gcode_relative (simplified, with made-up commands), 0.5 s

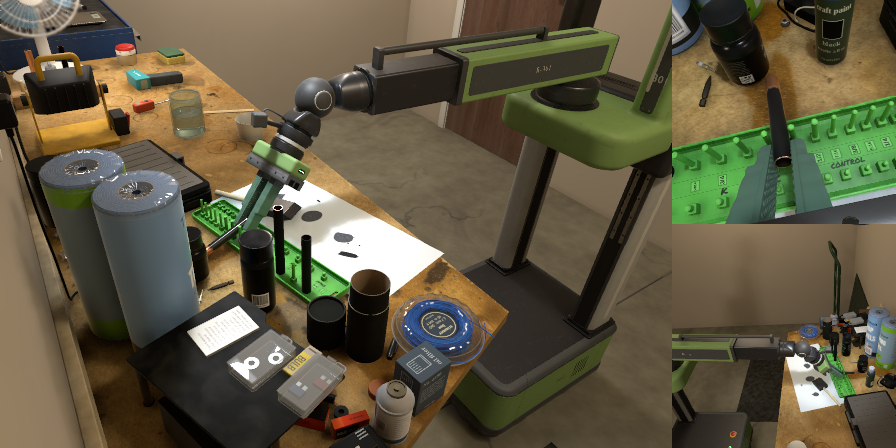R 907 -5 34, 63 14 -76, 22 -98 0, 15. Camera 1192 719 572, -45 -68 -57, -85 53 3

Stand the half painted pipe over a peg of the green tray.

G91 G1 X-0.7 Y0.0 Z46.7 A0.2 B-0.8 C0.0 S0.2
